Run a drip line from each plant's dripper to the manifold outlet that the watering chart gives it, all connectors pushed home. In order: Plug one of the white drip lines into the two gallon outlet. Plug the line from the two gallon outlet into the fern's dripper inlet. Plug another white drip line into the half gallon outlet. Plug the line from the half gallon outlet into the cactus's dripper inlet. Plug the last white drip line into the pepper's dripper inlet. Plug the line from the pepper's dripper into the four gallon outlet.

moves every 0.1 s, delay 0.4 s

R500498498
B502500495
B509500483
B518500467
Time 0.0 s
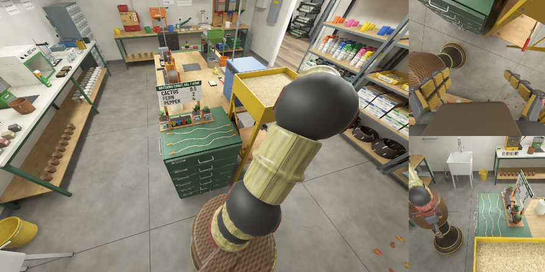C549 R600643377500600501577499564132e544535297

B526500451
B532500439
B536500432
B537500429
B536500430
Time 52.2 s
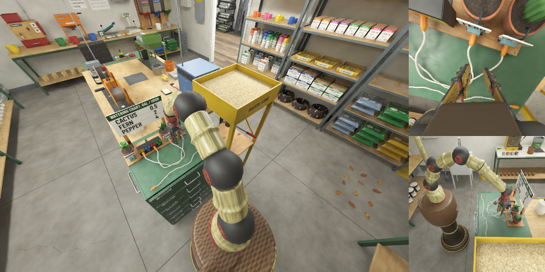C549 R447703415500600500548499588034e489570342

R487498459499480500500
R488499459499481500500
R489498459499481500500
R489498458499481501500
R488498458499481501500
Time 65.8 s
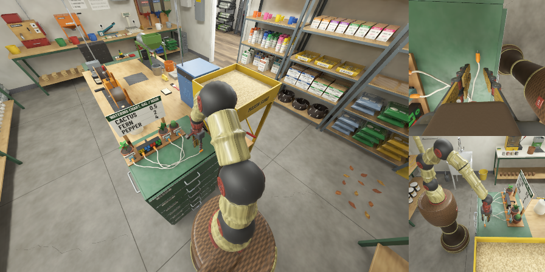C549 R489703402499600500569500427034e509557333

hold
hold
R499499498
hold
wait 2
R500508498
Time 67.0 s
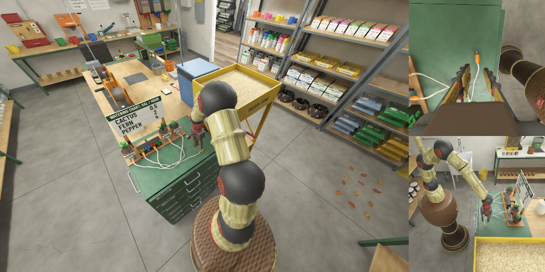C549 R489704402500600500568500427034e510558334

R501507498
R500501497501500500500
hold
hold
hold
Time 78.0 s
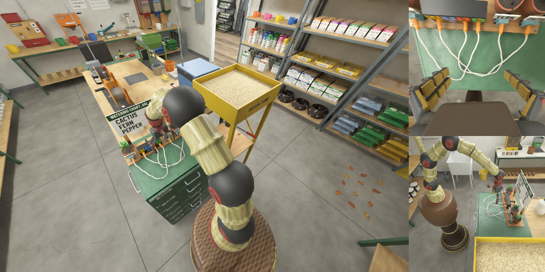C549 R433684389500600500571500571132e488554322

done
